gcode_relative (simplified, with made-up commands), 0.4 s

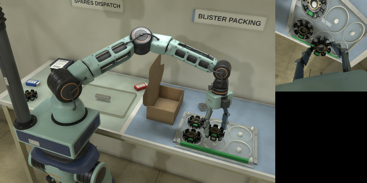R 277 -584 106, -12 -9 -99, 72 -70 -2, 86. Base. Camera -660 -565 897, 77 29 -56, 36 -93 1

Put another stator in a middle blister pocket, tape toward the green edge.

G91 G1 X0.0 Y-7.0 Z-15.0 A0.0 B0.1 C-0.6 S75.9
